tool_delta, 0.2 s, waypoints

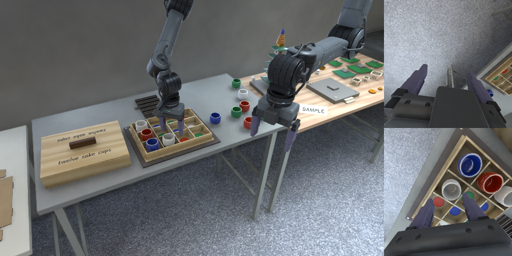R -83 683 883, 0 100 0, -95 0 32, 66. L 223 501 606, 0 100 0, -78 0 62, 94. Base. Camera 770, 0 61 79, 100 0 0

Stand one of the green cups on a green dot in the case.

R427440490501500499500 L498500500 B500500500
